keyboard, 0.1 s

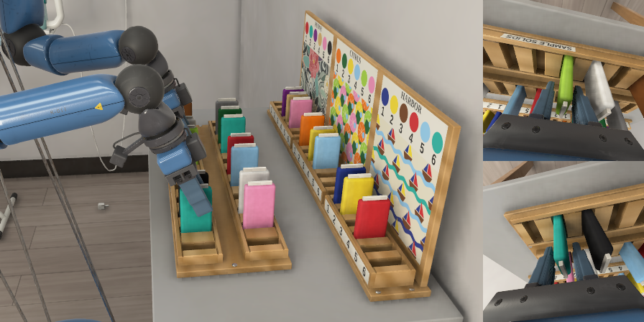R -56 488 834, 41 91 7, -16 0 99, 33. L -99 489 1090, 41 91 7, -16 0 99, 33. Base. Camera 1412, 1 44 90, 100 -3 0

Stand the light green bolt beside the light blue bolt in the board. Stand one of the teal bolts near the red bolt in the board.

R> x33 L> f1 x33
